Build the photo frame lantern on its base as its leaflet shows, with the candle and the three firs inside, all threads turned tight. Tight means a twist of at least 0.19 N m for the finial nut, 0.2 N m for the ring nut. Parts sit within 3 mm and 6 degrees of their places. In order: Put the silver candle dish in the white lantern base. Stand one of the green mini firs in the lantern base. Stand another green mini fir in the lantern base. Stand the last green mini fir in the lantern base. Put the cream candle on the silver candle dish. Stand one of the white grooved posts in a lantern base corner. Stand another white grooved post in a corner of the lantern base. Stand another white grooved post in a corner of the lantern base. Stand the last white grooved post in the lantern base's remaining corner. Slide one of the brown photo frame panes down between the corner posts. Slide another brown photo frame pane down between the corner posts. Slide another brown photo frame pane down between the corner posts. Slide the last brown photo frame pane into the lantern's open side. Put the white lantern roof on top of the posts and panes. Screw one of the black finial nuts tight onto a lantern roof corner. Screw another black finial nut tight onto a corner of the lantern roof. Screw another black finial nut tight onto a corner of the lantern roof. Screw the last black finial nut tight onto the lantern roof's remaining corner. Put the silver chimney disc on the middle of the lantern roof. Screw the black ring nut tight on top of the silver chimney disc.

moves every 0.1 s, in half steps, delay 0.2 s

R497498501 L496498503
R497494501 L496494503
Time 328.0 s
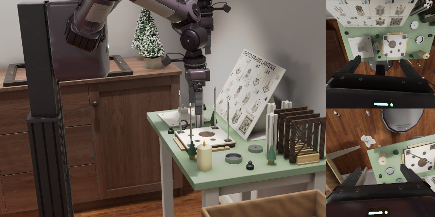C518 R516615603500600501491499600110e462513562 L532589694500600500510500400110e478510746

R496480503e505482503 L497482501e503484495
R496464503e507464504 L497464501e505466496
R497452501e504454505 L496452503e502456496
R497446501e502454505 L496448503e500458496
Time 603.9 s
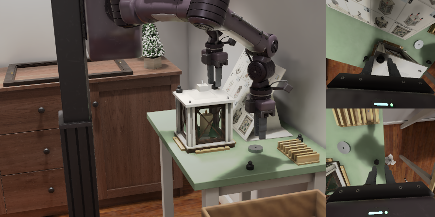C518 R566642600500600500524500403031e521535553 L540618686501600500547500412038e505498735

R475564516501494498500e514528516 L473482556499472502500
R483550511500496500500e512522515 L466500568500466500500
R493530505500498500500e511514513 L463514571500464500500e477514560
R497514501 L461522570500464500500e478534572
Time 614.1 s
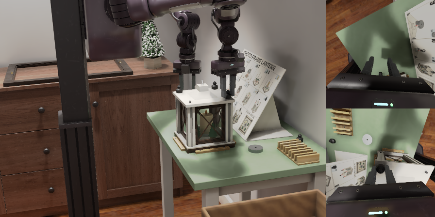C518 R548622652500600499403500477023e539524585 L516639732500600500597500474038e478532782

R498500499501604498500e500494500
R498500499501604498500
R498500499501602498500e502514501
R498500499501602498500e501508498
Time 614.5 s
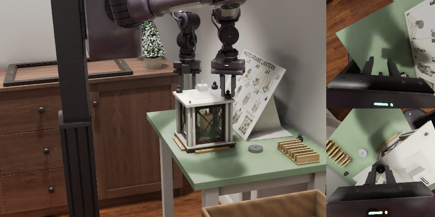C518 R548622652500600499415500553023e539525585 L516639732500600500597500474038e478532782

R498500499501604498500e501496507
R498500499500596500500
R498500499500558500500
R498500499500520500500
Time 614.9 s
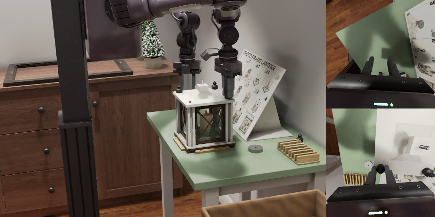C518 R548622652500600500476500597023e539526584 L516639732500600500597500474038e478531782

hold
hold
R498500499500500500510
R498500499500500500508
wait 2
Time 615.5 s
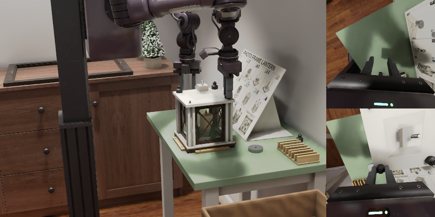C518 R548622652499600500485500599023e539526584 L516639732500600500597500474038e478531782

hold
hold
R498500499500490500500
R498500499500474500500
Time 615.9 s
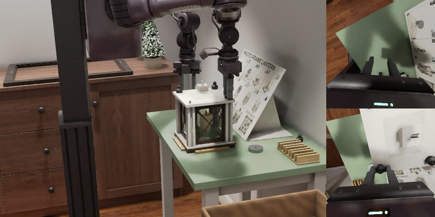C518 R548622652499600500485500599031e539526584 L516639732500600500597500474038e478531782

R498500499501450498500e500486509
R498500499500420500500
R496498498500402500500
R496498498500396500500e499480511
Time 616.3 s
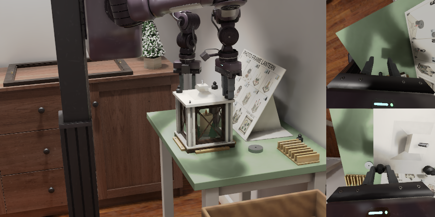C518 R548622652500600499448500585031e539524585 L516639732500600500597500474038e478532782

R499498497500394500500
R499498497500394500500
R496500498500394500500e498478512
R498500499500394500500
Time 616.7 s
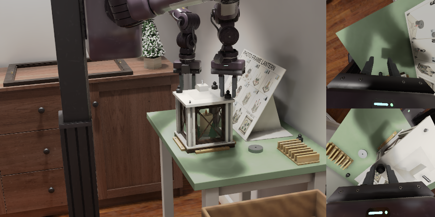C518 R548622652500600500402500522031e538520586 L516639732500600500597500474038e478532782

R498498499498394499500
R498498499500394500500e497476519
R498498499500394500500
R499500497500394500500
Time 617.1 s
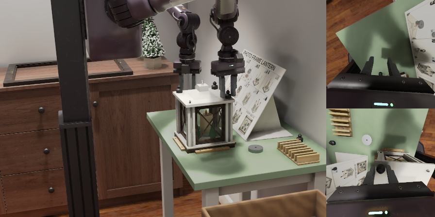C518 R548622652500600500417500444031e537514589 L516639732500600500597500474038e478532782

R496500498500394500500
R498498499500394500500e499492506
R499498497500394500500
R499500497500394500500e501504498
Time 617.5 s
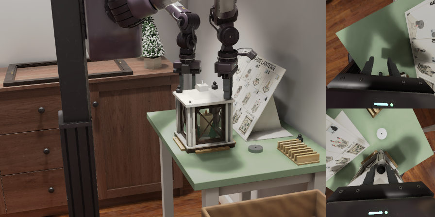C518 R548622652500600500484500401031e537511591 L516639732500600500597500474038e478531782

R496498498500394500500
R496498498500396500500e502504501
R498498499500396500500
R498500499500394500500e503506499
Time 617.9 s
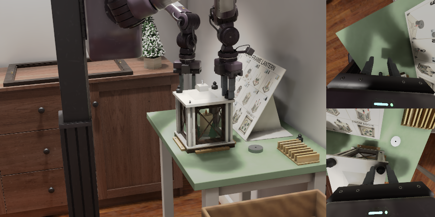C518 R548622652500600500561500421031e537510591 L516639732500600500597500474038e478532782

R498500499500394500500
R499500497500394500500e501500503
R499498497500394500500e501504498
R496498498500394500500e502506501
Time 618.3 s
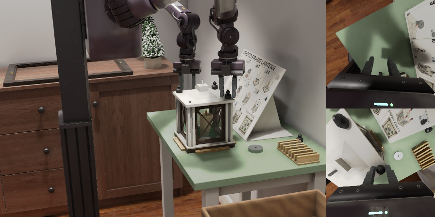C518 R548622652500600500600500490031e537510592 L516639732500600500597500474038e478531782

R496498498500394500500e502504501
R498498499500394500500
R499500497500394500500
R498500499500394500500
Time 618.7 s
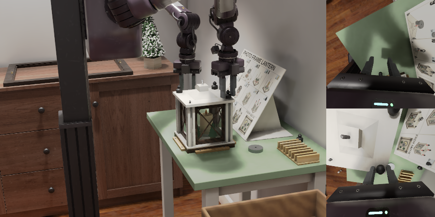C518 R548622652500600500575500566031e536510592 L516639732500600500597500474038e478532782

R496500498500420500500
R499498497500462500500
hold
hold
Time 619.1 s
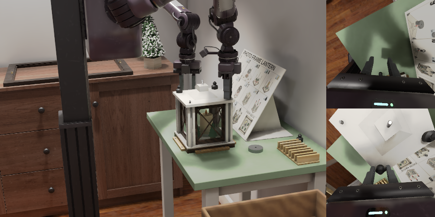C518 R548622652500600500527500596031e535506594 L516639732500600500597500474038e478532782

R496500498500502500482
hold
R498498499
hold
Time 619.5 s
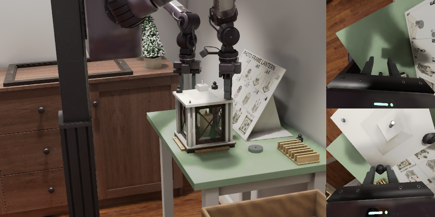C518 R548622652500600500528500596030e536506594 L516639732500600500597500474038e478532782

hold
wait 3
R500498500500516500500
R500498500500536500500
R500498500501564498500
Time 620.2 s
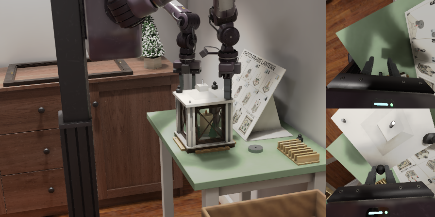C518 R548622652499600500529500596023e536507594 L516639732500600500597500474038e478532782

R500498500501590498500
R498498499500602500500e506520489
R498498499501602498500
R498498499501602498500
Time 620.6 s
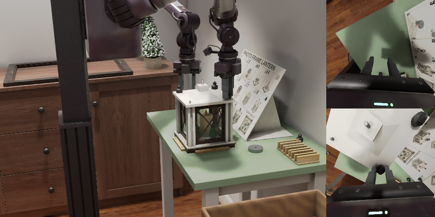C518 R548622652499600500575501566023e537511591 L516639732500600500597500474038e478532782

R498498499502602501500
R498498499503602499500
R498498499501602498500e504520493
R498498499500602500500
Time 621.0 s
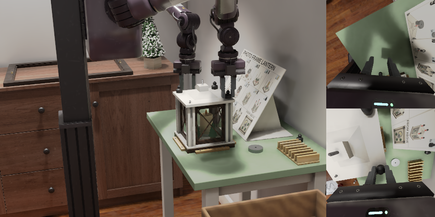C518 R548622652499600500600501494023e538517588 L516639732500600500597500474038e478532782

R498498499500602500500
R498498499501602498500
R498496499501602498500e503516499
R498496499500600500500
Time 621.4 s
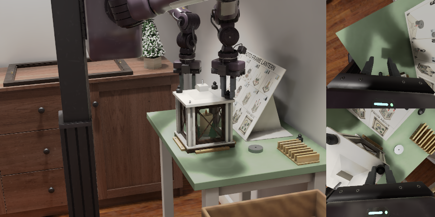C518 R548623652500600500566500425023e538521586 L516639732500600500597500474038e478532782

R498496499500600500500
R498496499501602498500
R498496499501602498500e501504503
R497496501500602500500e502492510
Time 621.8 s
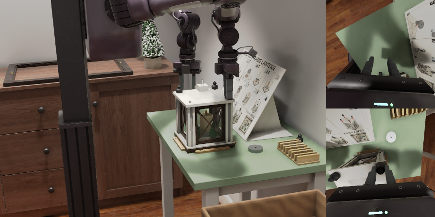C518 R548623652500600500494500400023e539526584 L516639732500600500597500474038e478531782

R497496501500602500500
R497496501501602498500e501498503
R496496498503602499500e498492499
R496496498503602499500
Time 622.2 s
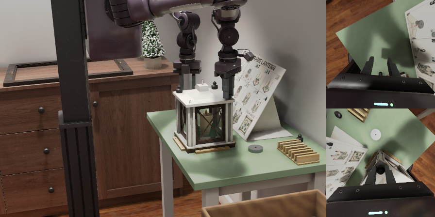C518 R548623652500600499425500434023e539525585 L516639732500600500597500474038e478531782

R498496499500602500500e502500505
R498496499500602500500e502496505
R498496499501602498500
R498496499501602498500e500496500
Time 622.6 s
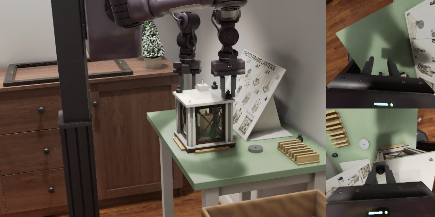C518 R548623652500600499400500506023e539525585 L516639732500600500597500474038e478531782

R498496499501602498500e500490504
R498496499501600498500
R498496499501594498500
R498496499500558500500e502508501
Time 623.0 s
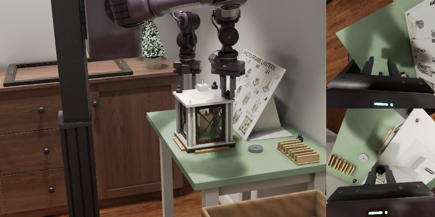C518 R548623652500600499433500574023e539526585 L516639732500600500597500474038e478532782

R498496499500520500500
hold
hold
hold
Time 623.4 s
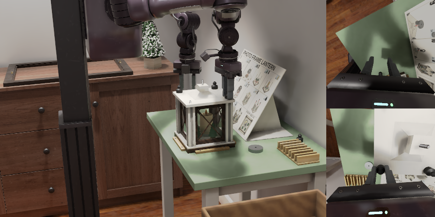C518 R548623652499600499464500593023e539527584 L516639732500600500597500474038e478531782

hold
R499494497
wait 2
R499494497501500498510
R499494497501500498508
R499494497500500500500
hold
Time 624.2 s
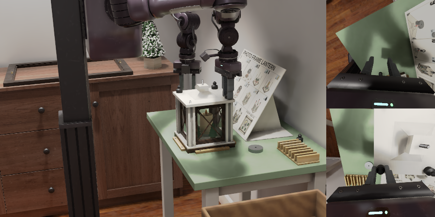C518 R548623652500600500463500593023e539527584 L516639732500600500597500474038e478531782

hold
hold
R496500498500492500500
R496500498500476500500
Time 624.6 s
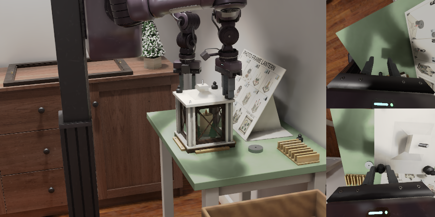C518 R548622652500600500463500593031e539527584 L516639732500600500597500474038e478531782

R496500498500450500500
R498500499500420500500e500484509
R498500499500402500500
R498498499500398500500
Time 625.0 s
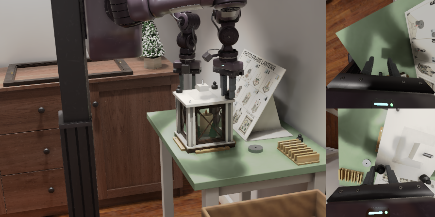C518 R548622652500600500431500573031e539525585 L516639732500600500597500474038e478532782

R498498499500398500500e499478511
R497500496500398500500
R498498499500396500500
R498498499500396500500e499478515
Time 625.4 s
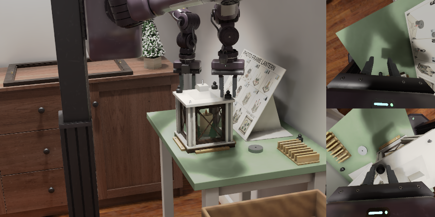C518 R548622652500600500400500503031e538520586 L516639732500600500597500474038e478532782

R499498497498396499500
R498498499500396500500
R496500498500398500500e497482510
R499498497501398498500
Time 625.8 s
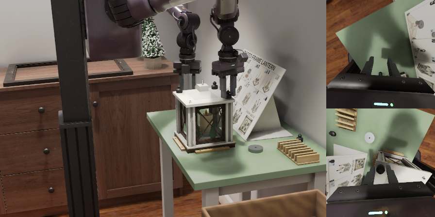C518 R548622652500600500429500430031e538516589 L516639732500600500597500474038e478531782

R498498499500396500500e496474516
R496498498500396500500
R498498499500398500500e500496504
R498500499500398500500
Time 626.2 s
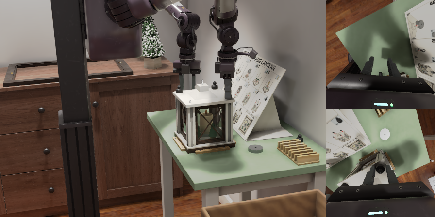C518 R548622652500600500500500400031e537510591 L516639732500600500597500474038e478531782

R499500497500396500500e501502503
R497498496500396500500
R498498499500398500500e502506501
R498498499500398500500
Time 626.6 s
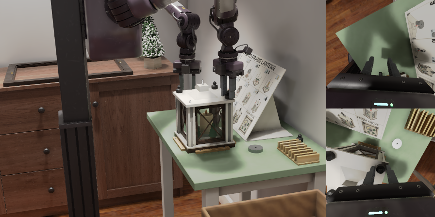C518 R548622652500600500571500430031e536510591 L516639732500600500597500474038e478531782

R498500499500396500500e501502503
R498498499500396500500e503506499
R496500498500398500500
R499500497500398500500e501502503
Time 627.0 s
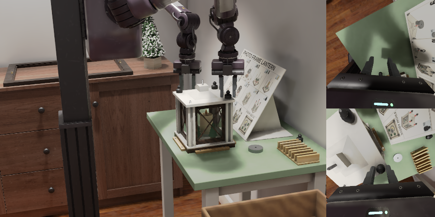C518 R548622652500600500600500502031e537510591 L516639732500600500597500474038e478532782

R498498499500396500500
R498498499500396500500e503506499
R496498498500396500500
R497500496500398500500
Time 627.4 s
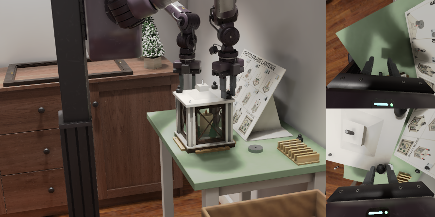C518 R548622652500600500569500573031e536510591 L516639732500600500597500474038e478532782

R499498497500420500500
R498498499500462500500
hold
hold
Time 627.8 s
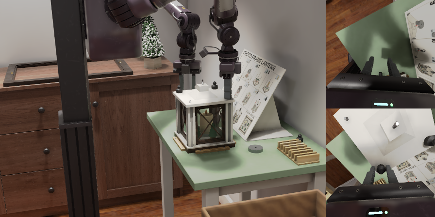C518 R548622652499600500519500598031e536508593 L516639732500600500597500474038e478532782

R497500496500502500482
hold
hold
hold
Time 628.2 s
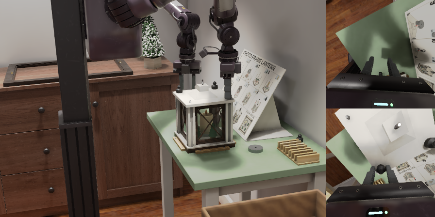C518 R548622652499600500520500598030e536508593 L516639732500600500597500474038e478532782

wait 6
R497500496
R497502496
hold
hold
R497502496500516500500
R497502496500536500500
R497502496500566500500
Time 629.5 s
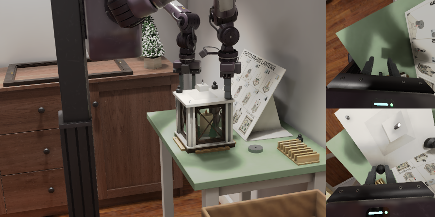C518 R548622652500600500521500598024e536508593 L516639732500600500597500474038e478531782

R497502496500592500500
R498502495500604500500
R498502495500606500500
R498502495500606500500
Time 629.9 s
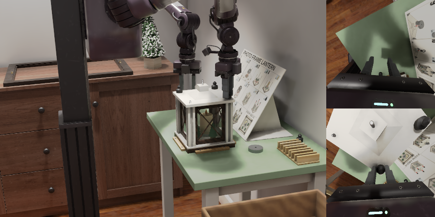C518 R548622652500600500570500572024e537513590 L516639732500600500597500474038e478532782

R498502495500608500500e505522491
R498502495500608500500
R497500494500606500500
R496500495500606500500
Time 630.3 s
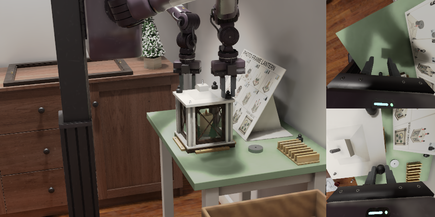C518 R548622652500600500600500499024e538518587 L516639732500600500597500474038e478531782

R497500496500608500500
R497500496500606500500e503520495
R496500495501606498500
R496500495501606498500
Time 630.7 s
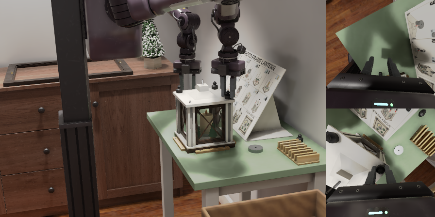C518 R548622652500600500568500426024e539523585 L516639732500600500597500474038e478532782

R495500497500606500500e503514499
R496500498502606501500e501494507
R496500498502606501500
R496500498502604501500e501502503
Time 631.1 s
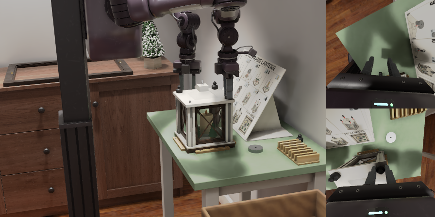C518 R548622652501600500493500400024e539525584 L516639732500600500597500474038e478532782

R496500498502604501500e501494507
R496500498502606501500
R496500500503606499500e501508503
R496500500501606498500e502502505
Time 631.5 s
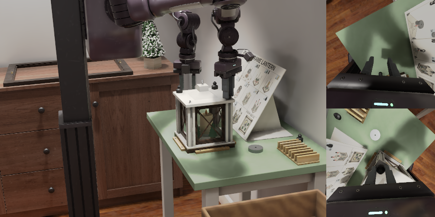C518 R548622652500600499423500436024e539525584 L516639732500600500597500474038e478532782

R497500501501604498500e502506501
R498500499503606499500e500500504
R498500499503606499500e500500504
R498500499501604498500
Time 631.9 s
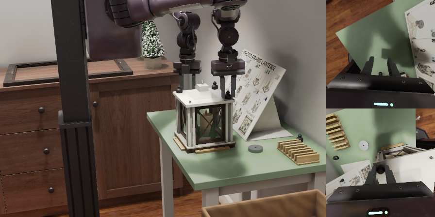C518 R548622652500600499401500511024e539525585 L516639732500600500597500474038e478532782

R498500499500606500500e502500505
R498500499501606498500e501494507
R498500499501598498500
R498500499500560500500
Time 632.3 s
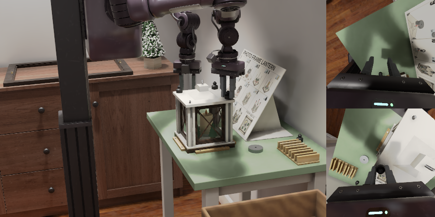C518 R548623652500600499440500580024e539525585 L516639732500600500597500474038e478531782

R498500499500520500500
hold
hold
R501500498500500500510
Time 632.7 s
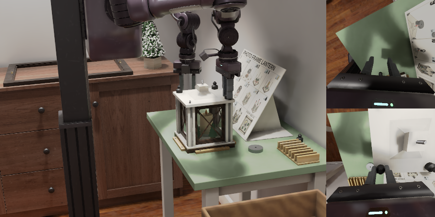C518 R548623652499600500473500596024e539526584 L516639732500600500597500474038e478532782

R499500497500500500507
hold
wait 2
R498498499
R498498499500496500500
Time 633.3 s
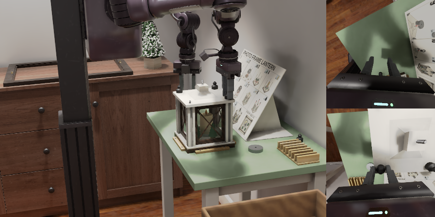C518 R548623652499600499473500596031e539527584 L516639732500600500597500474038e478532782

R498500499500484500500
R496500498501464498500
R496500498500434500500e500484504
R498500499500408500500
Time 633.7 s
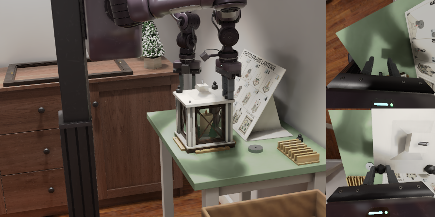C518 R548623652500600500460500592031e539526584 L516639732500600500597500474038e478532782

R498498499500398500500
R498498499500396500500e499478511
R498498499500396500500
R498498499500394500500
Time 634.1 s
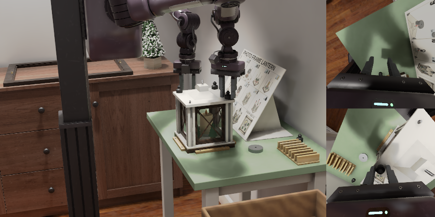C518 R548623652500600500408500540031e538522586 L516639732500600500597500474038e478532782

R496500498500394500500e499478515
R497500496498396499500
R499498497498396499500
R498498499500396500500e496478512
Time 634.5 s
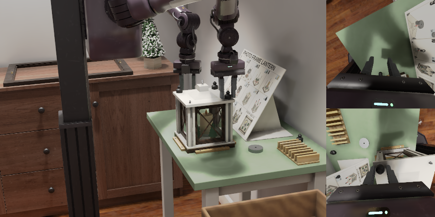C518 R548623652500600500408500461031e538516588 L516639732500600500597500474038e478531782

R498498499500396500500
R496498498500394500500e495476518
R496498498500394500500e498488508
R499498497500396500500
